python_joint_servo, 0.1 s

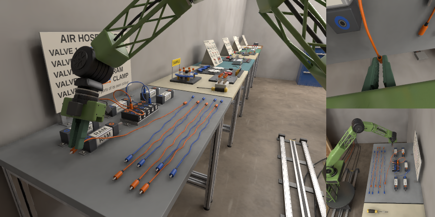R joints -19 42 86 37 52 78, 888 401 62, -6 48 -87, -99 -12 0, 11. Torso joints 541. Base. Camera 472 704 371, 41 -83 -37, -90 -44 1
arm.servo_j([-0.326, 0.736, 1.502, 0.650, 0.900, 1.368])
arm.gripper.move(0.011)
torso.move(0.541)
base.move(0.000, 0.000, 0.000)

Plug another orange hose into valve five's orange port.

arm.servo_j([-0.322, 0.720, 1.443, 0.495, 1.013, 1.356])
arm.gripper.move(0.000)
